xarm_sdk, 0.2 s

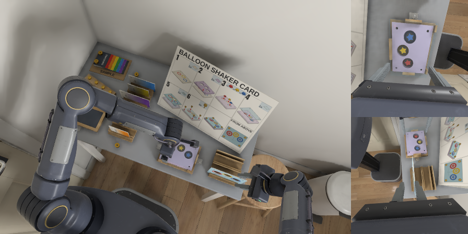R 395 -321 156, -3 50 -87, 100 6 0, 27. L 424 -38 59, 0 0 -100, -100 -7 0, 104. Base. Camera 177 -126 1109, 33 11 -94, 41 -91 4
right.set_servo_cartesian([395.2, -321.3, 155.9, 179.8, -30.1, 93.8])
right.set_gripper_position(210)
left.set_servo_cartesian([424.1, -38.0, 58.8, 179.9, 0.0, -86.2])
left.set_gripper_position(806)
base.move(0.0, 0.0, 0.0)

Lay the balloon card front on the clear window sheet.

left.set_servo_cartesian([424.2, -37.8, 58.5, 179.7, 0.2, -86.2])
left.set_gripper_position(785)
